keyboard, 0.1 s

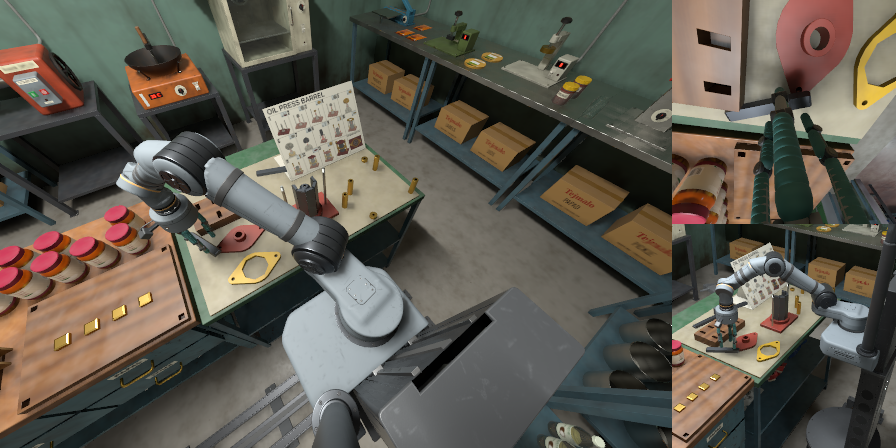R -459 681 380, -1 100 0, 100 1 -3, 56. Base. Camera 746, 0 83 55, 100 0 0

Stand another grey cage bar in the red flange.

> a2 f7 s2
